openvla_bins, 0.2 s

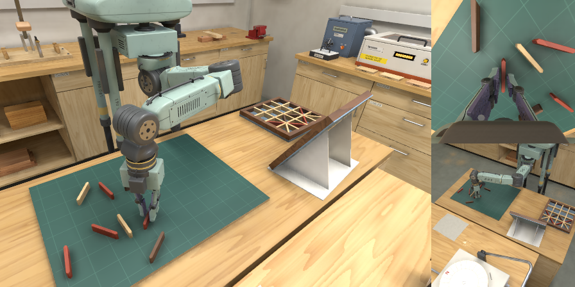R -169 167 655, -4 83 55, -99 -9 5, 15. Base. Camera 548, 4 -84 -55

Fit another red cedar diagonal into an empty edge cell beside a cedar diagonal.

128 129 128 128 128 128 1 128 128 128
